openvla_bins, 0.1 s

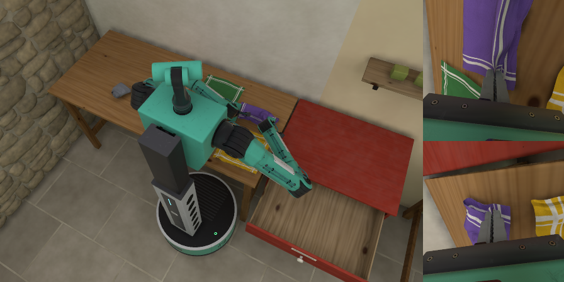R 358 -86 1863, 31 -4 95, -34 93 15, 2. L 171 -179 1928, 32 -5 95, -34 93 16, 2. Base. Camera 2385, -4 -52 -85

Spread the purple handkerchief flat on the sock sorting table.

128 128 128 128 128 128 11 127 128 128 128 128 128 0 128 128 128
